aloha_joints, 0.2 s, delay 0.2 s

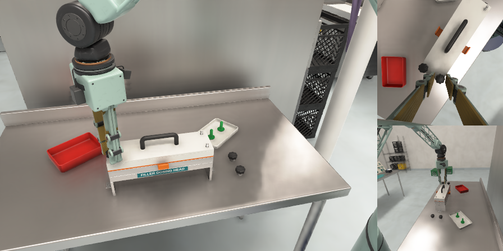R joints 28 35 93 0 51 127, 740 -385 1013, 0 0 -100, -42 91 0, 38. Torso joints 80. Base. Camera 674 234 1505, -19 -80 -57, -97 23 1
[0.497, 0.619, 1.630, 0.004, 0.894, 2.214, 0.22, 0.080, 0.000, 0.000, 0.000]

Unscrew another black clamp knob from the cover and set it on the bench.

[0.497, 0.619, 1.630, 0.004, 0.894, 2.140, 0.01, 0.080, 0.000, 0.000, 0.000]
